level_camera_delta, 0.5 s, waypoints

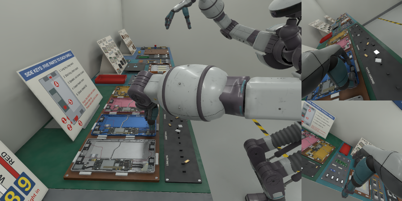R 181 85 1377, 0 100 0, -100 0 10, 119, tips 21 -14 152, 30 130 154, 6 130 155. L 1 432 700, 4 100 3, 6 3 -100, 17, tips 24 -32 133, 25 -83 136, 9 -55 81. Base. Camera 444, 0 41 91, 100 1 0

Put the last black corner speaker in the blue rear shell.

R501500500 L500505499499500500485t500497499i500505498m500500500 B500500500
